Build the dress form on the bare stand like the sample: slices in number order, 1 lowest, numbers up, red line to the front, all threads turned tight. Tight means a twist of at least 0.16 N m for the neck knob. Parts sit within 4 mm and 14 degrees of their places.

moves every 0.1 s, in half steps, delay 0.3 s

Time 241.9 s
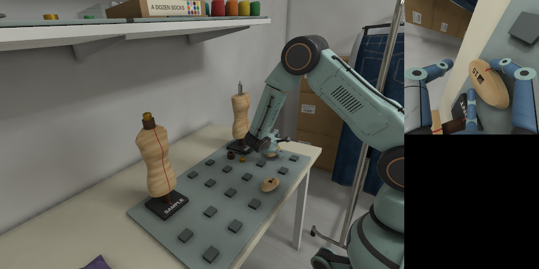C525 R578629478552550570459586469073t500455647i539522646m461522646e573520409

Rt500500499i497499499m503499499
Rt500499499i493498498m507498498
Rt500502498i490496497m510496497
hold
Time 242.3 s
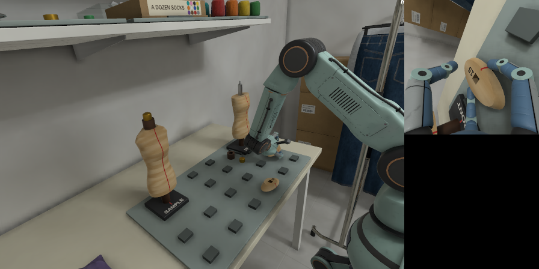C525 R578631478552550570459586469060t500466647i535518647m465518647e572522409

Ri490497498
hold
Rm510498498
R500498500
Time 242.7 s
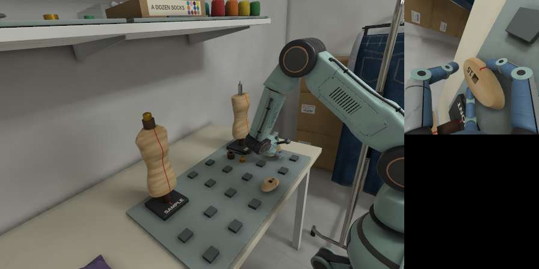C525 R578631478552550570459586469058t500466645i535517646m465517646e572522409

R500496500
R500496500
R500494500
R500492500
hold
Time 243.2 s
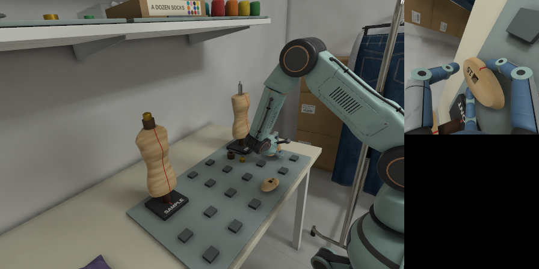C525 R578631478552550570459586469058t500467645i535517646m465517646e573521409

R500498500
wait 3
R500496500
R500480500
R500458500
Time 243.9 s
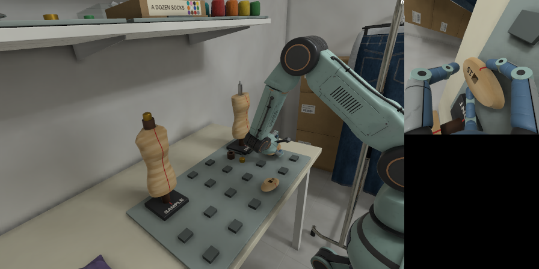C525 R578629478552550570459586469058t500467645i535517646m465517646e573520409

R500432500
R500410500
R496400499
R487398498
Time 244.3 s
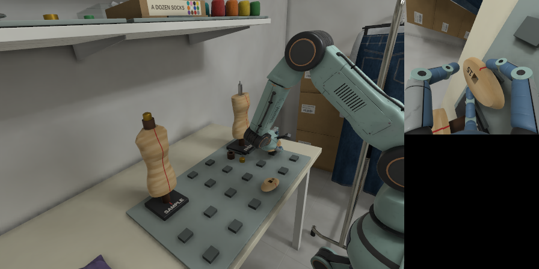C525 R578623478552550570459586469058t500467645i535517646m465517646e575517407

R474402499500502500500
R464406500
R453414500
R442420499501500502500
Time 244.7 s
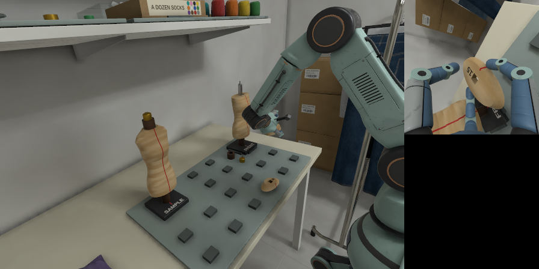C525 R575598478552550569458585469058t500467645i535517646m465517646e587504395

R434424498
R427428498
R425432497501502502500
R423432498
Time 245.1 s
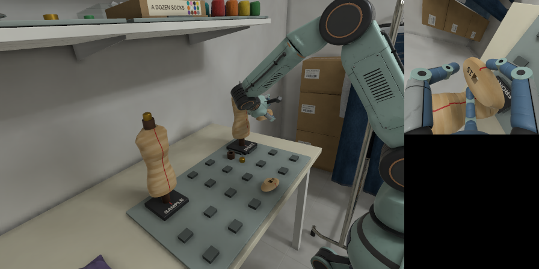C525 R565582478551551569457585469058t500467645i535517646m465517646e589501391

R427434498501500502500
R429434498
R434434498500500500500
R436434499
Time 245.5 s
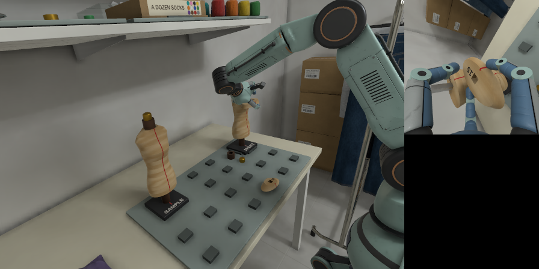C525 R546565477551552569456584469058t500467645i535517646m465517646e583504390

R442438499501500502500
R446440498
R461454499
R475472501
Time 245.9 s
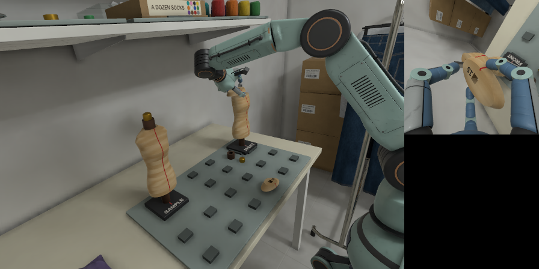C525 R534552477551552568455584469058t500467645i535517646m465517646e577508391

R489486500
hold
hold
hold
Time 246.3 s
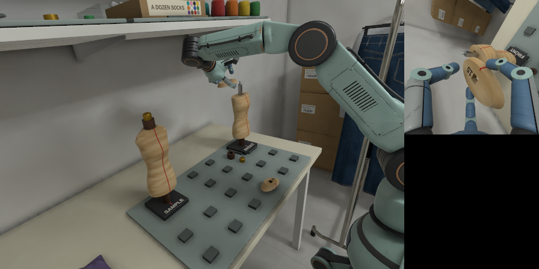C525 R526543477551553568455584469058t500467645i535517646m465517646e570513392

hold
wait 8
R508500512
R518500526
R525498536
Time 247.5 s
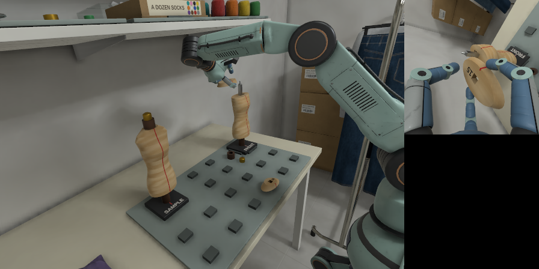C525 R526543477551552568455584469058t500467645i535517646m465517646e570513392

R530498542
R533498545
R533500545
R533500545500498500500
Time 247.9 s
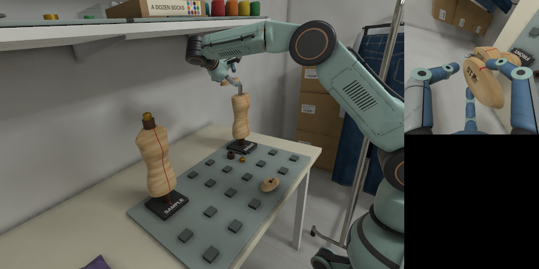C525 R531543484551552568455584469058t500467645i535517646m465517646e573512395

R535498545
R534498541
R529502539
R518512526
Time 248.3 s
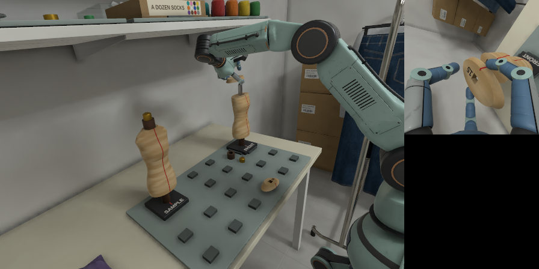C525 R539543494550552569455584469058t500467645i535517646m465517646e576512398

R505520509
R500520500
R500518500
R500518500
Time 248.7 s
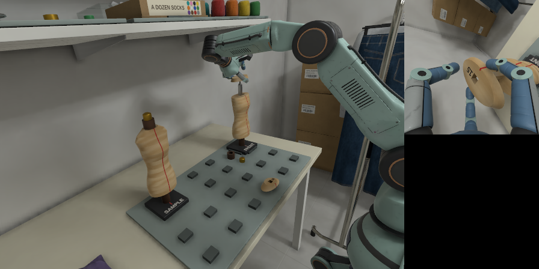C525 R543545500550552569455584469058t500467645i535517646m465517646e577512400

R500518500
R500518500
R500520500
R500526500
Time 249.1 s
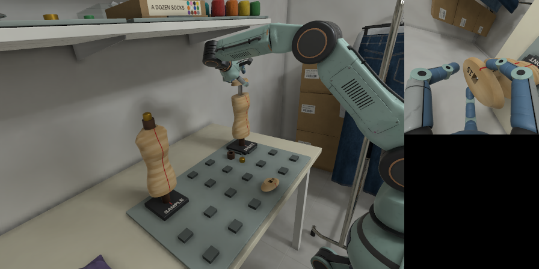C525 R543549500550552569455584469058t500467645i535517646m465517646e577512400

R500530500501500502500
R502536499503500503500
R501538497504500505500
R499532498t500496501i494500499m506500499
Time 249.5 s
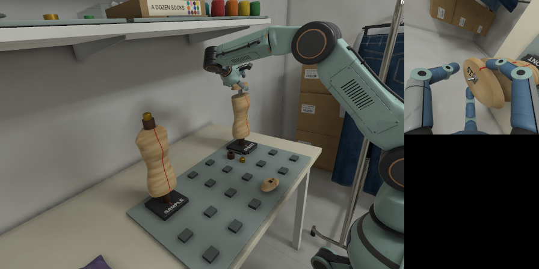C525 R543555500550552569455584469058t500467645i535517646m465517646e577512401

R500524500t500490502i501504500m499504500
R500514500t500486502i506507501m495507501
R500504500i506507501m494507501
Ri505506500
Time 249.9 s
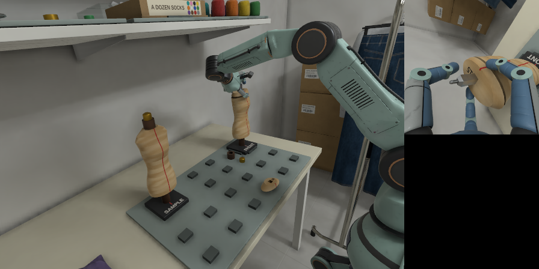C525 R543562500549552570453583471062t500463646i536518646m464518646e577512401

Rm498502500
R500498500i501500500
R496494495i500499500
R492486488m500499500
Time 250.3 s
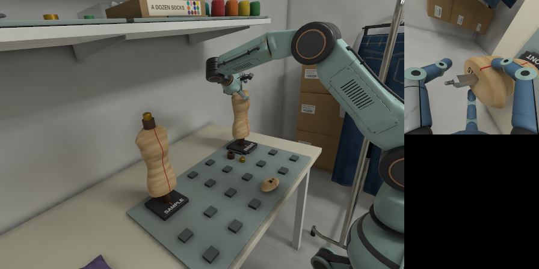C525 R543562500549552570453583471080t500453647i542525647m459524647e577512401

R483468470
R475456449t500505500i496498500m504497500
R480470426500502500500
R492496412t500505500i496498500m504498500
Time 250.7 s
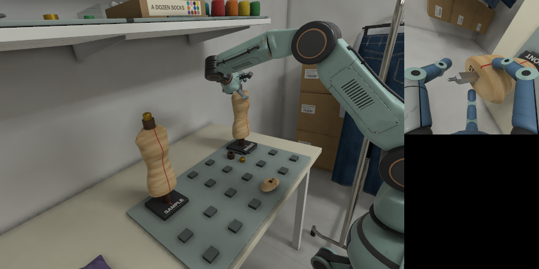C525 R541559497549552570453583471080t500453647i542524647m459524647e577512399

R504526411499504498500t500504500i496498500m505497500
R517552416499504498500t500503500i496497500
R520564420499504498500t500504499i496498499m504498499
R523566422t500508498i492495498m508495497
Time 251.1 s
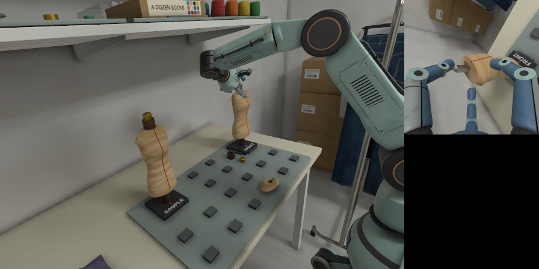C525 R539556481549552570453583471070t500458647i538522647m463521647e578507393

R523566422497504499500t500501500i499500500m500500499
R523566422497504499500t500498501m498501501
R522564424499504498500t500496501
R521566422499504498500
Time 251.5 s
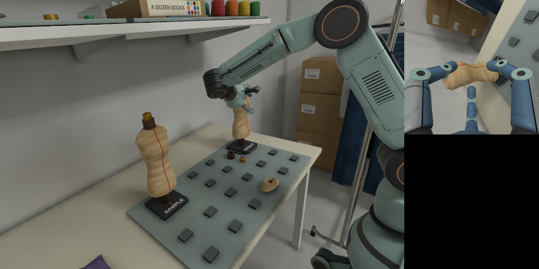C525 R544572461552551568453584472055t500465646i532518646m470517645e582503386

R521568422498504501500
R522568424498504501500
R521572429497504499500
R520574431497504499500
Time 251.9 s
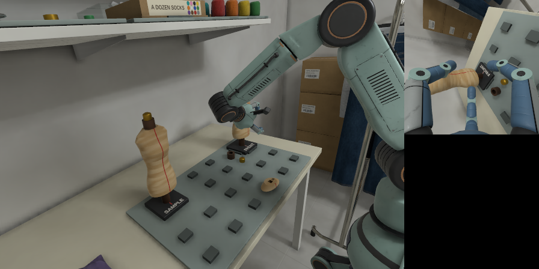C525 R548586444554551567453584474062t500461647i534520646m466519647e581502382

R519578434497504499500
R518578436
R515580441500504500500
R514574450
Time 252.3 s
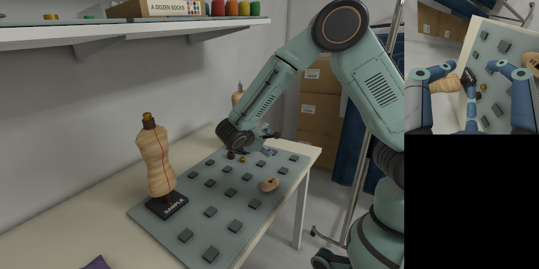C525 R553603428556551566453585474063t500461647i534520646m466519647e574505380

R511556464497502499500
R506536476
R503516490
R501504497
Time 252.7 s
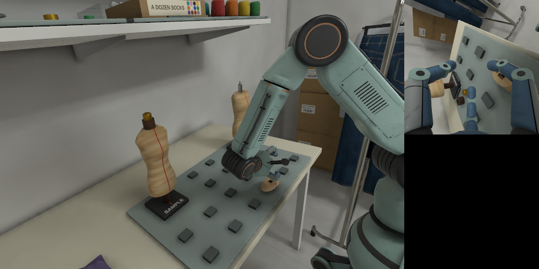C525 R556618417557550565454585475063t500461647i534520646m466519647e564512378

hold
hold
R500518500
R499536498
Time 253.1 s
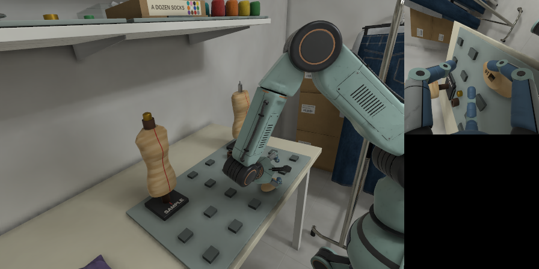C525 R556620416557551565453585475063t500461647i534520646m466519647e562513378

R499542498
R500540500
R500532500
R500520500t500506500i495497500m506497500
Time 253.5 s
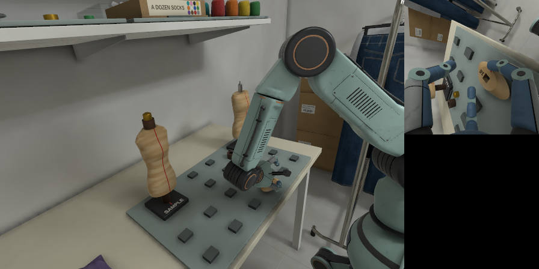C525 R556627415557551564454585475063t500461647i534520646m466519647e558517378

R501510502t500512500i490494500m511494500
Rt500511500i490494500
R501500502t500500499i497499499m503499498
Rt500499498i493498497m507498496
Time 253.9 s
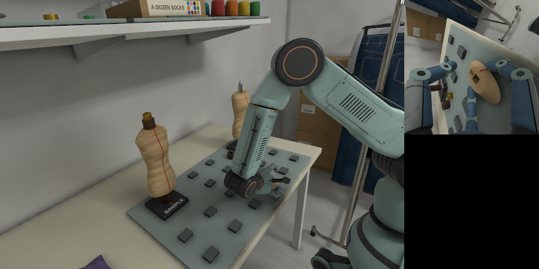C525 R556632416557551564454585475057t500464647i532519646m468518647e555521379

Rt500501498i490496496m511496495
hold
hold
hold
